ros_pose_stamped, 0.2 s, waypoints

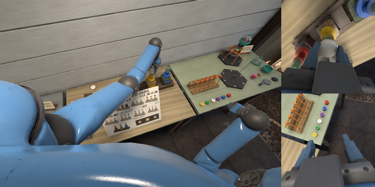R 447 -429 317, 58 -34 -74, -52 -86 -1, 68. L 690 71 233, 1 0 -100, -29 -96 0, 42. Base. Camera 96 15 887, 49 12 -86, 24 -97 0
right_pose: {position: {x: 0.4471, y: -0.4287, z: 0.3167}, orientation: {x: 0.899, y: -0.252, z: 0.346, w: 0.090}}
right_gripper: {position: 0.0678}
left_pose: {position: {x: 0.6897, y: 0.0712, z: 0.2331}, orientation: {x: 0.989, y: -0.147, z: 0.004, w: 0.002}}
left_gripper: {position: 0.0424}
base: {forward: 0.0000, left: 0.0000, turn_left: 0.000}

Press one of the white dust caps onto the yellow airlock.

right_pose: {position: {x: 0.4468, y: -0.4284, z: 0.3164}, orientation: {x: 0.899, y: -0.252, z: 0.347, w: 0.090}}
right_gripper: {position: 0.0683}
left_pose: {position: {x: 0.6895, y: 0.0721, z: 0.2337}, orientation: {x: 0.989, y: -0.147, z: 0.001, w: 0.003}}
left_gripper: {position: 0.0624}
base: {forward: 0.0001, left: -0.0001, turn_left: 0.000}
